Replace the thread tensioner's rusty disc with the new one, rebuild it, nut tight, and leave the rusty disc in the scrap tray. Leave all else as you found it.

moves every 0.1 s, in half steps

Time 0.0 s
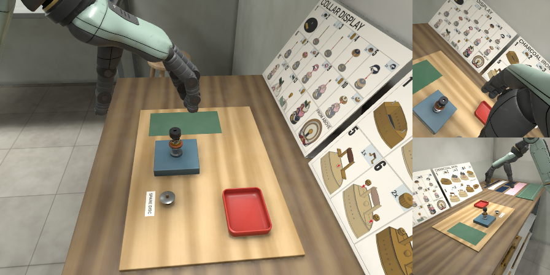C541 R476563348500600500596500529115t519487648i527625649m505626650r484626645e399573315

hold
R500506500
R500520500e500518500
R500536500e500536500
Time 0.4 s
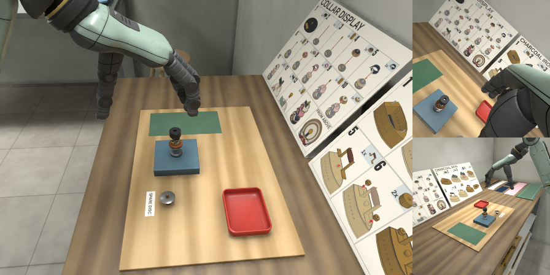C541 R476567348500600500596500529115t519487648i527625649m505626650r484626645e398575315

R500546500e498546499
R500548500e496546498
R500546500e496544498
R500534500e502538501
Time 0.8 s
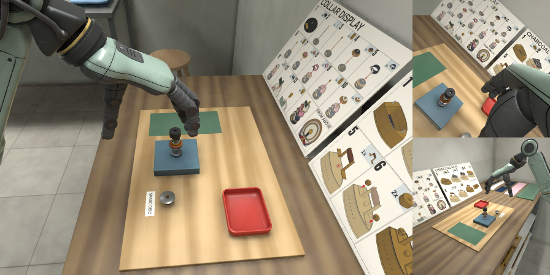C541 R476576348500600500596500529115t519487648i527625649m505626650r484626645e398585315

R500518500e507526503
hold
hold
hold
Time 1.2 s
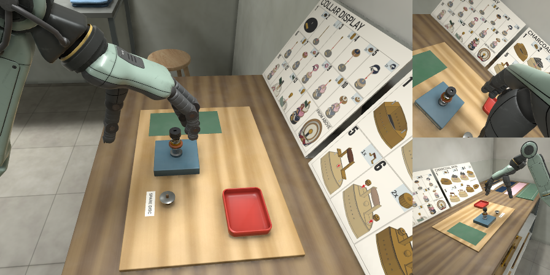C541 R476578348500600500596500529115t519487648i527625649m505626650r484626645e399588315

hold
hold
Rm500498500
Ri497500500m500477498r500488501
Ri495500500m501448482r500451492
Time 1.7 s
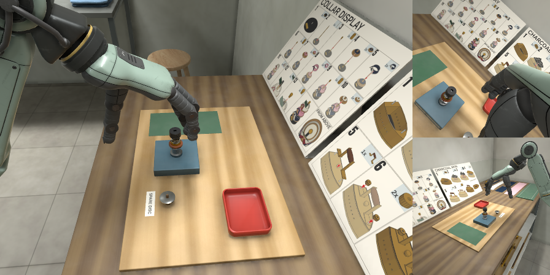C541 R476578348500600500596500529115t519487648i526625649m505618650r484623646e399588315

Ri494500499m502437455r502431465
Ri495500499m502456451r503443438
Rm502482467r504475447
Rm501496487
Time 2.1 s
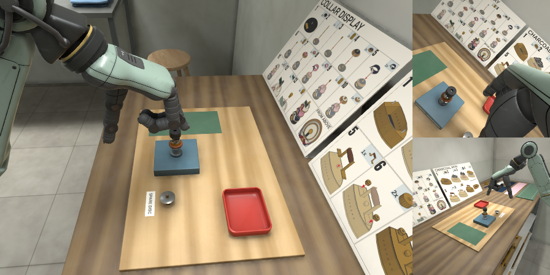C541 R476578348500600500596500529080t519487647i520620650m507553598r487548588e399588315

Rm500499493r500500492
Ri500501500m500500494
R501502512500504500500t500503501i500498500
R505502531501510498500t500507501i500497500
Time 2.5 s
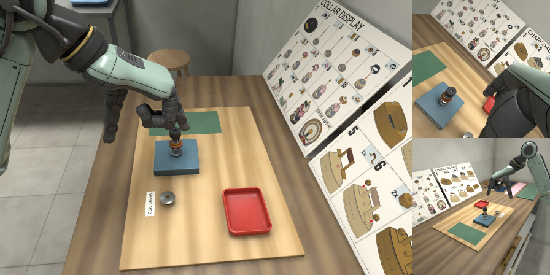C541 R476579349500600500596500528079t520488648i520619650m508552590r487548580e399588316

R509508553500516496500t500510501i500496500
R511518567501522494500t500506500i500496500
R509522566501522494500t500504500
R507520552501516494500t500505501i500495501
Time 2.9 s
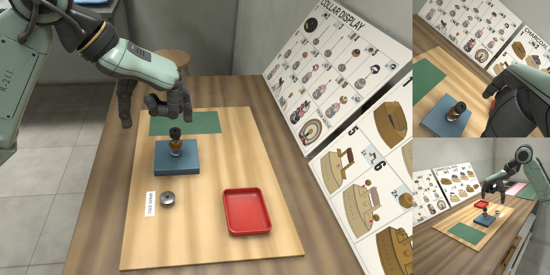C541 R479582362503600500599497514067t520497649i520614650m508552589r487548580e395587324

R504514530502510496500t500516501i500484501m500500497r500500497
R502506510501504498500t500503500i500498500m500500499r500501500
Rt500509500i500493500m500500498r500501498
Rt500492499i500510499m500500502r500500502
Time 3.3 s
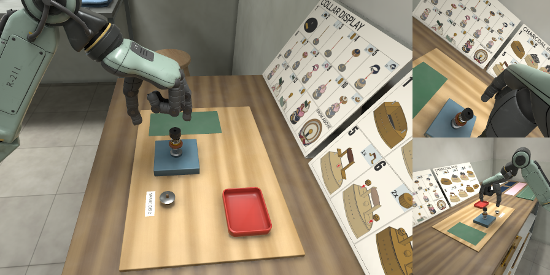C541 R479584366505600500599495509053t520506649i520605651m508552588r487549578e394588326

hold
R500502500
R500504500
R502506501
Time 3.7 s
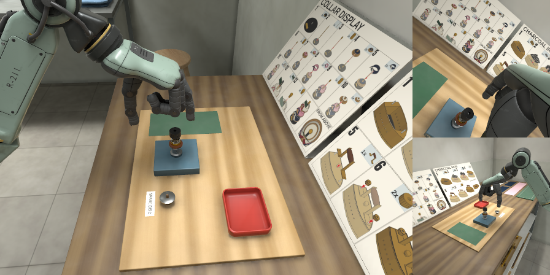C541 R479584366505600500599495510064t520500649i520613650m508552590r487548580e394588326

R502508501
R502508501
R502506501
R500504500
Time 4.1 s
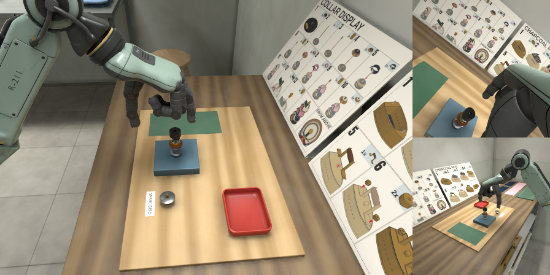C541 R480586366505600501599495510064t520499649i520613650m508552590r487548580e393588326

hold
hold
R500502500500502500500
R495504502500516500500
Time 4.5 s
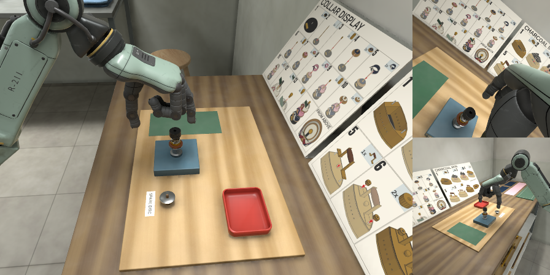C541 R480586366505600501599495509064t520499649i520613650m508552590r487548580e393589326

R491508505500530500500
R490512507500534500500
R495514506498534499500
R498516510498536499500
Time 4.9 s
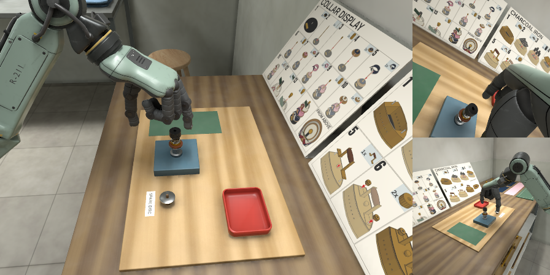C541 R478588367505600499599495485064t520499649i520613650m508552590r487548580e391588330

R499518513500536500500
R502518514500534500500
R506518516500534500500
R507520514500532500500
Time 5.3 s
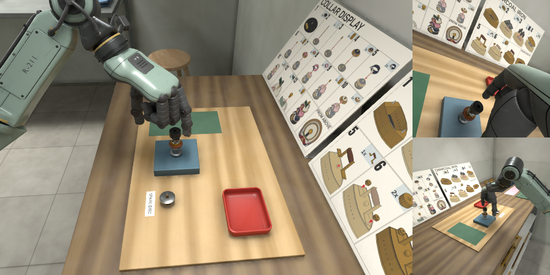C541 R479593370505600498591495459064t520499649i520613650m508552590r487548580e390585336

R506520511498526499500
R504510506498514499500
hold
hold
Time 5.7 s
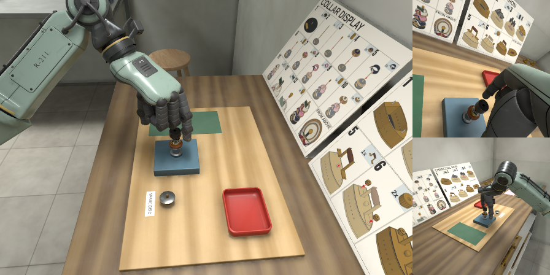C541 R479595372505600497585494447064t520499649i520613650m508552590r487548580e391582338

hold
R489500506
R480500515
R486500525
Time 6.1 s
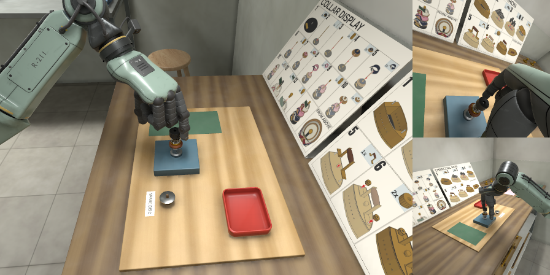C541 R477595373505600497585494448064t520499649i520613650m508552590r487548580e390583339

R496500531
R492500532i500497500
R479500526i500495500
R470498512i500494501
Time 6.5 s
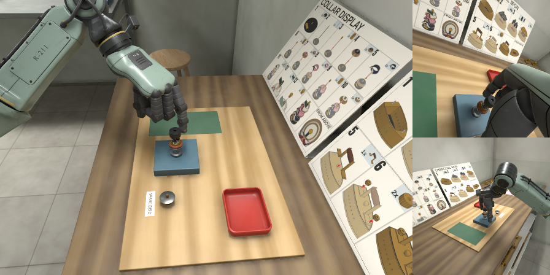C541 R475595379505600497585494448066t520499649i521617649m508552590r487548580e389581342

R466498497i499494501
R470500479i497496500
R478502468
R495502464i497502500
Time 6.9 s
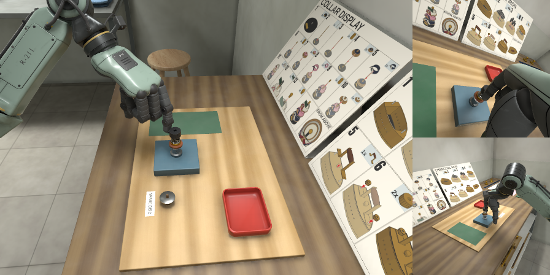C541 R469595377505600497585494448062t520499649i520608650m508552590r487548580e385586341

R508500468i498504500
R523500475i499506499
R531500486i501505499
R532500502i501505499
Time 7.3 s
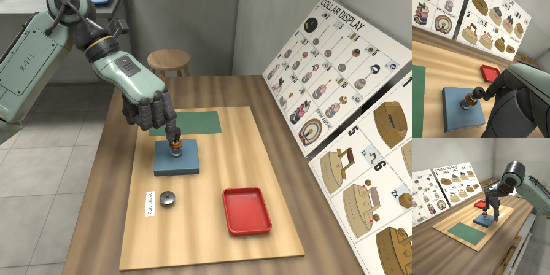C541 R473595371504600497585495448064t520499649i517612650m508552590r487548580e387586338

R528500515i502503500
R518498528
R506498534i502499501
R492500532
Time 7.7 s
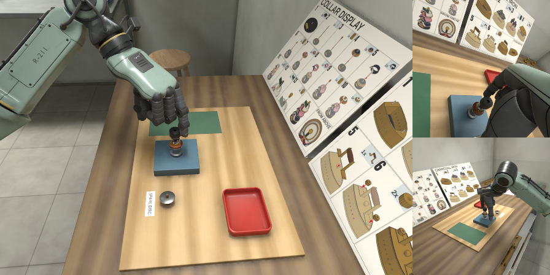C541 R477595376504600497585495448067t520499649i519617649m508552590r487548580e390581341

R480500524i501496501
R471500511i500495501
R466500497i499494501
R469500481i498495500
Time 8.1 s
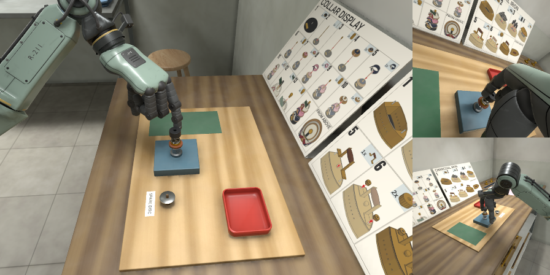C541 R472595380505600497586494449065t520499649i523615650m508552590r487548580e387583342

R478500468i497496500
R494502462i497501499
R507500466i498503499
R522502473i498506499
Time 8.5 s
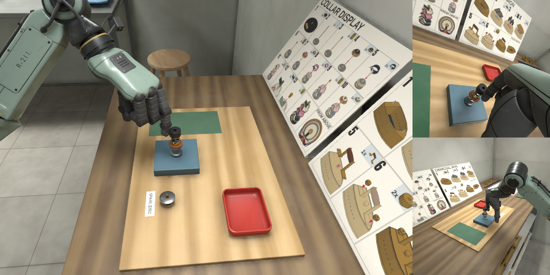C541 R469595373505600497585494448061t520499649i519607650m508552590r487548580e385587339

R532500484i499507499
R533500500i500507499
R530500516
R520500527i502502500
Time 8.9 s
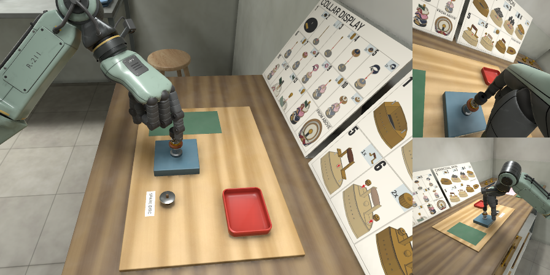C541 R476595373504600497585495447066t520499649i517616649m508552590r487548580e389584339

R507498532
R493498530i502498501
R480498524i502496501
R470500512i501495501
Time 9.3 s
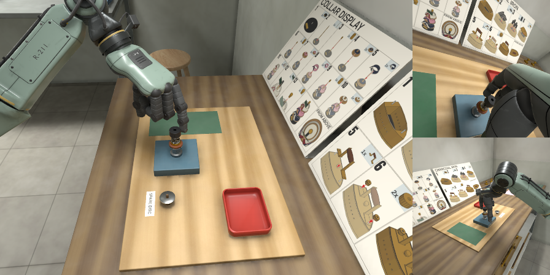C541 R475595379505600497585494448067t520499649i521618649m508552590r487548580e389581342

R466500497i499494501
R471500482i498494501
R478502468i497496500
R492502461i497500500
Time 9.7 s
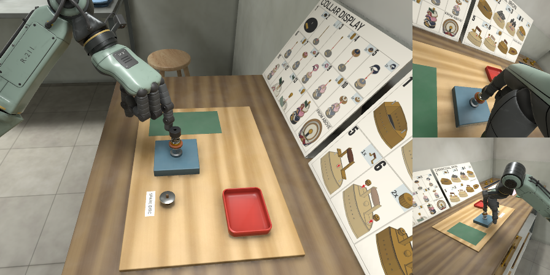C541 R469595377505600497586494449062t520499649i521609651m508552590r487548580e385586341

R508500464i498502499
R522500473i497506499
R531500486i499507499
R533500500i500507499
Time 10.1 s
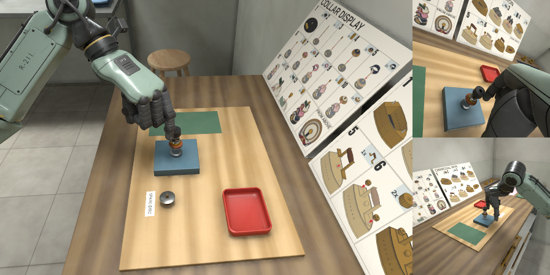C541 R472595371504600497585495448063t520499649i517611650m508552590r487548580e387586338

R531500514i502505499
R520500527i502502500
R510498527i502500501
R510498498i502498501
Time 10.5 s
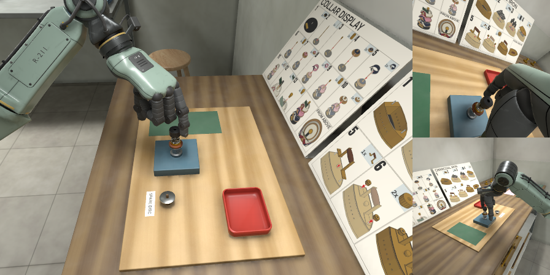C541 R477595376504600497585495448067t520499649i519618649m508552590r487548580e390581341

R514500469i501496501
R512500470
R505500489
Ri500499500
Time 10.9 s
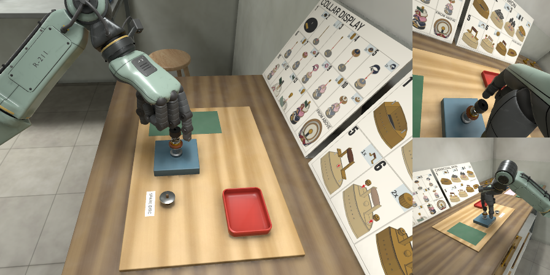C541 R479595371504600497585495448065t520499649i520614650m508552590r487548580e391582338

hold
R497500501
R489498506
R483498514
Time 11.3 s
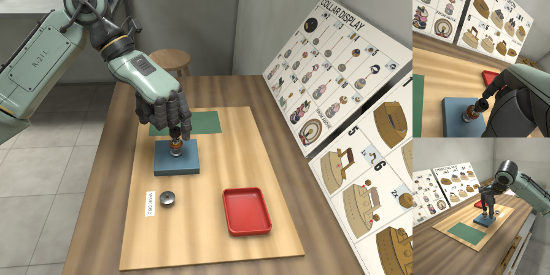C541 R478595372505600497585495448064t520499649i520613650m508552590r487548580e390583339

R488498525
R496500531
R490500531
R479500526i500495501
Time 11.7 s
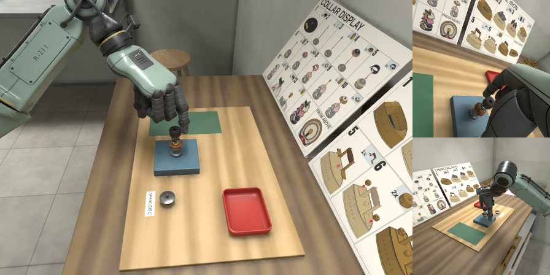C541 R476594378505600497585494448066t520499649i520617649m508552590r487548580e389581342

R470500512
R464500497i498494501
R470500479
R479500468
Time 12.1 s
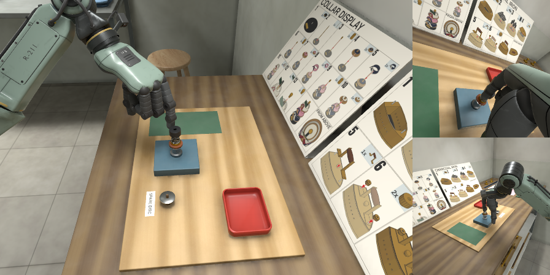C541 R470594380505600497586494449063t520499649i521610651m508552590r487548580e386584342

R496500465i498501499
R509500467i498503499
R523502475i499506499
R530500488i500506499
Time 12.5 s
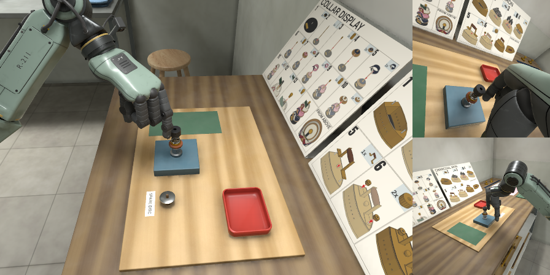C541 R471594372505600497585494448062t520499649i518609650m508552590r487548580e386586338

R531500504i501506499
R529500518
R520498529i502501500
R505498533i502499501
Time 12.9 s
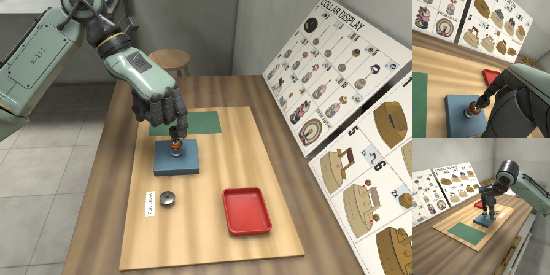C541 R476594374504600497585495447066t520499649i518617649m508552590r487548580e390582340

R490498531i502497501
R478500523i501495501
R469500510i500494501
R464500497i499494501
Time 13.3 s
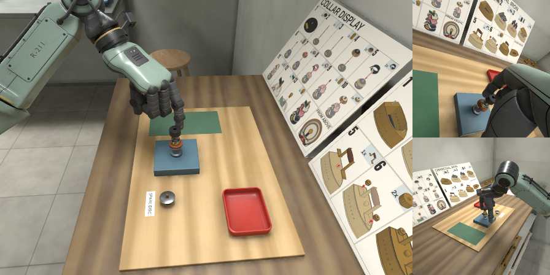C541 R473594380505600497585494448066t520499649i522616650m508552590r487548580e388582343

R465500490i497495501
R469500486
R483500470i498500500
R499500455i500501499
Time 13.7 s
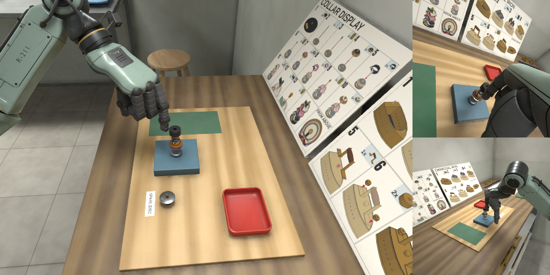C541 R467594378505600497585494448063t520499649i519611651m508552590r487548580e384586341

R521502455i500502499
R542500467
R554500492i500501500
R553500514
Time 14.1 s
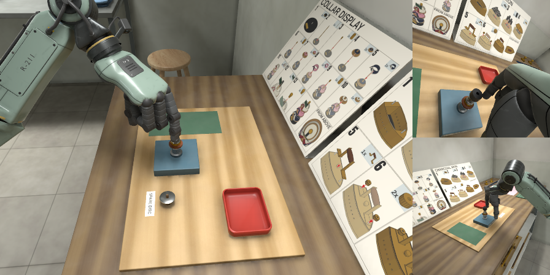C541 R473594369504600497585495448064t520499649i519613650m508552590r487548580e389585337

R533500515
hold
hold
hold
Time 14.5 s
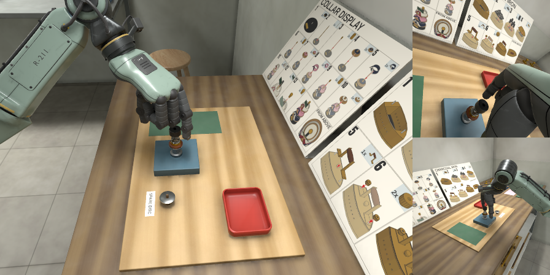C541 R479594372504600497585495448064t520499649i519613650m508552590r487548580e391582339

R503502497t499502500i500497500
R507504494t499506500i500494500
R510506493t500509500i500491500
R510506493t500509499i500490497
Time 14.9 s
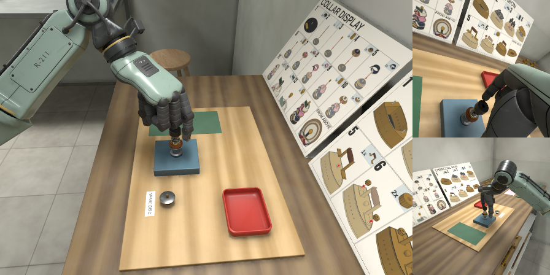C541 R480595371504600497585495448056t519505649i519607650m508552590r487548580e392582338

R508506493t500509495i500490492
R508506493t501510488i501491487
R508506493t502510483i502491484
R510506493i502491489
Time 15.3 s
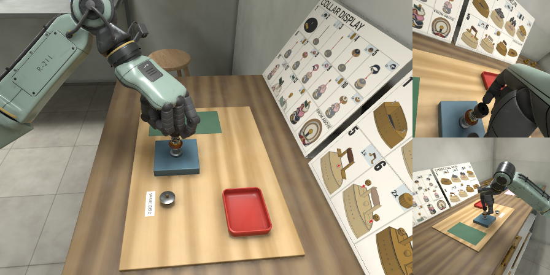C541 R482596369505600497585495448034t521519637i521592635m508552590r487548580e392582337

R510506493t501506492i501496495
R508504493t501506497i501497499
R508504493t500504498i500497500
R508506493
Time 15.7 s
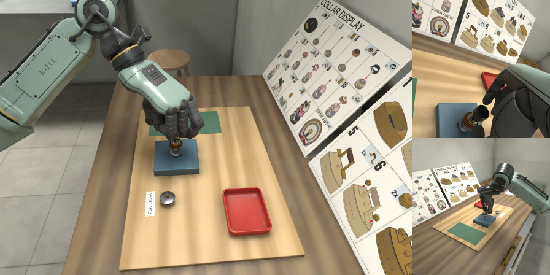C541 R484598368505600497585494448024t522526629i522586630m508552590r487548580e393582336

Rt500501500i500498500
hold
Rt501505499i501494498m500500498r500500497
Rt500502500i500500501m500500501r500500499
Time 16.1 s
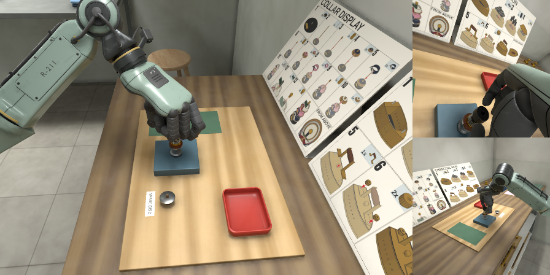C541 R485598367505600497585494448020t522528628i523582630m508553589r487548579e393583335

Ri500500501m500500501
Rt500502501i500498501m500500501r500500501
Rt500504500i501495500r500500501
Rt500504500i501495500
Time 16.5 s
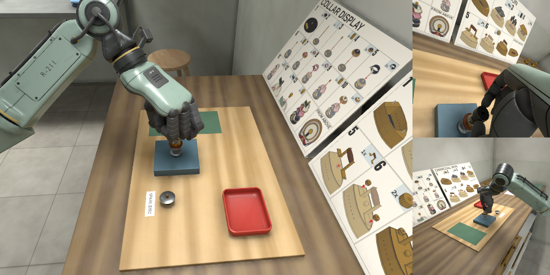C541 R485598367505600497585494448014t522532629i523579631m508552590r487548579e393583335

Rt500504500i501495500
Ri500495500
Rt500502500i500495500
Rt500499499i500498499
Rt500503498i501495497m500500497r500500498
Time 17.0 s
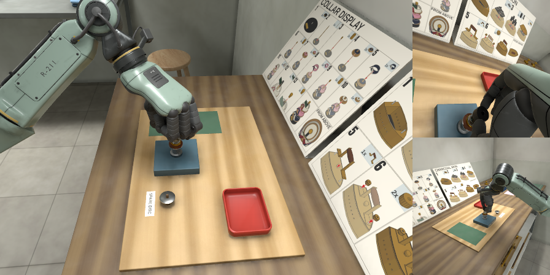C541 R485598367505600497585494448010t522534629i524574631m508552590r487548580e393583335

R500500500t501507496i502492495m500499496r500500496
R500500500500496500500t501509497i502491496m500500496
R500498500500472500500t501509497i502490496m500500496r500500496
R502498501502448501500t501509497m500500496r500500497
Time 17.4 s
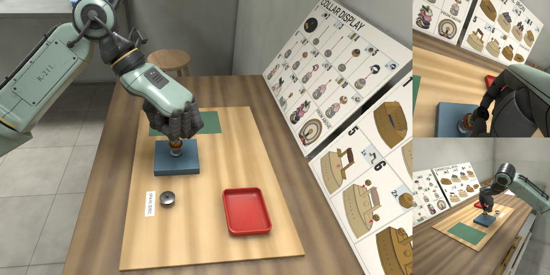C541 R485598367505600497589495456008t522536628i524574630m508552585r487548575e392584334

R502500501502438501500m500500496r500500497
R502500501500436500500m500500496r500501497
R502500501501436498500
R502500501501436498500m500500496r500501497
